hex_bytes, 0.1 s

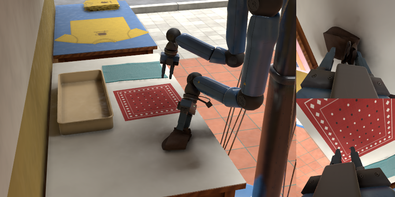R 80 787 1743, -15 99 0, -99 -15 0, 30. L 134 868 1351, -28 80 -53, 37 60 71, 60. Base. Camera 909, -1 47 88, 100 2 0

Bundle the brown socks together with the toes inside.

800800800800800800AE57F581181C8178178055DD800800800
